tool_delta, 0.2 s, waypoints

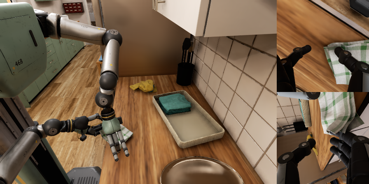R -212 565 567, 82 37 43, -33 93 -17, 29, tips 0 -25 145, 23 22 147, 0 22 147, -23 22 147. L -129 583 437, 13 94 -31, -41 33 85, 48, tips 0 34 145, 23 -101 130, 0 -32 147, -23 -100 132. Base. Camera 1524, -2 55 84, 100 4 0

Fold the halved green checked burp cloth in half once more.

R506503501500500500501t500500500i500500500m500500500r500500500 L500501502500500500504t500505501i500499499m500500500r500497497 B500500500
